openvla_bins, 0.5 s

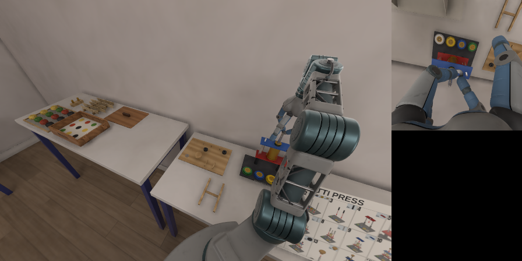R 396 -4 644, -1 77 64, -54 -54 64, 5, tips 0 -10 157, 98 0 156, 0 13 157, -97 0 156. Base. Camera 761, 0 -77 -64

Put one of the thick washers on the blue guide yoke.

189 159 174 128 155 151 1 128 128 128 128 128 128 128 128 128 128 128 128 128 128 128
